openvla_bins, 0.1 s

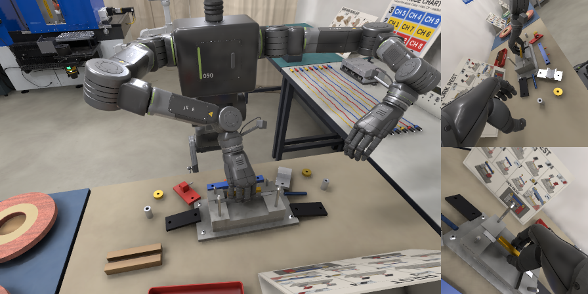R 70 137 705, 2 77 64, 34 59 -73, 8, tips 16 34 125, 22 58 126, 4 55 126, -12 52 122, -28 52 109. L 394 2 692, 2 77 63, 87 -33 38, 57, tips 15 -11 125, 21 -83 126, 4 -83 126, -13 -83 122, -28 -85 110. Base. Camera 638, -3 -77 -63

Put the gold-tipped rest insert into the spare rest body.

128 128 128 128 128 128 26 128 127 128 128 130 128 128 128 128 128 129 128 128 129 128 128 128 128 128 128 128 151 128 128 128 128 128 128 128 128 128 128 128 128 128 128 128 128 128 128
